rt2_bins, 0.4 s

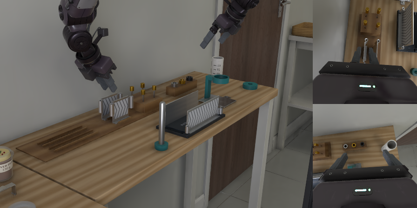R 442 -310 188, 58 -3 -82, -5 -100 0, 110. L 549 126 103, 0 -58 -82, -100 0 0, 24. Base. Camera -309 1037 503, 56 -75 -34, -80 -60 2

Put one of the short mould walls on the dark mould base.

0 128 128 128 128 128 128 0 129 127 124 128 127 128 200 128 128 128
